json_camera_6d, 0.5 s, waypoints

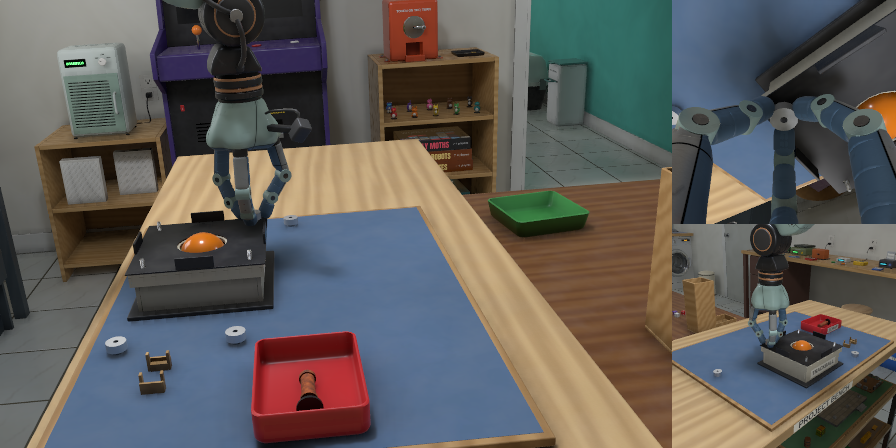R -112 -18 941, 6 94 35, -88 21 -42, 17, tips 0 -17 147, 14 8 147, -14 8 147. Base. Camera 388, -6 -94 -35
{"arm": {"position": [-0.112, -0.018, 0.941], "rotation": [0.471, 0.280, -0.837, -0.880, 0.213, -0.424], "gripper": 0.017, "thumb": [0.000, -0.017, 0.147], "index": [0.014, 0.008, 0.147], "middle": [-0.014, 0.008, 0.147]}, "base": [0.000, 0.000, 0.000]}

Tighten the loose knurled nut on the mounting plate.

{"arm": {"position": [-0.111, -0.019, 0.941], "rotation": [0.935, 0.068, -0.348, -0.349, 0.347, -0.870], "gripper": 0.026, "thumb": [0.000, -0.022, 0.147], "index": [0.019, 0.011, 0.147], "middle": [-0.017, 0.010, 0.147]}, "base": [0.000, 0.000, 0.000]}
